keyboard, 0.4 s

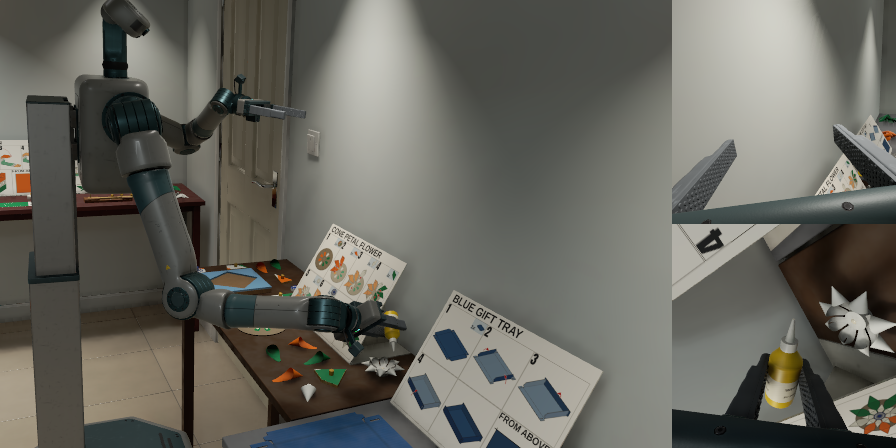R 189 636 1447, 69 37 62, -67 66 35, 37. L -128 165 1983, 91 7 -41, -41 -3 -91, 128. Camera 758, 2 25 97, 100 -7 0

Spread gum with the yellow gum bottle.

R> a23 f2 s30 k26 q16 l26 x9
